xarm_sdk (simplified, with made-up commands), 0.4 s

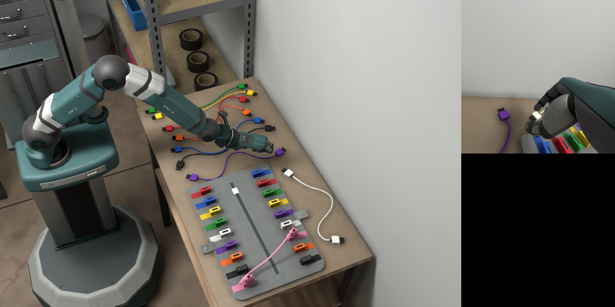R 263 669 86, -12 47 -87, 62 72 31, 14, tips 15 27 124, 15 67 126, 6 43 74. Base. Camera 1297 135 1434, -60 24 -76, 37 93 0
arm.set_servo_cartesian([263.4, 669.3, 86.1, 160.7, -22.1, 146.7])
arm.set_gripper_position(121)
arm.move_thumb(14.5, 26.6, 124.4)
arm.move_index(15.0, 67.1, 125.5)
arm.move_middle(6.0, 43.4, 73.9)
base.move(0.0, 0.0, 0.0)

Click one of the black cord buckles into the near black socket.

arm.set_servo_cartesian([189.9, 681.2, 70.4, 165.0, -39.2, 140.0])
arm.set_gripper_position(0)
arm.move_thumb(15.4, 39.5, 122.3)
arm.move_index(16.5, 52.9, 123.0)
arm.move_middle(6.0, 43.6, 73.1)
base.move(-0.1, 0.0, 0.0)
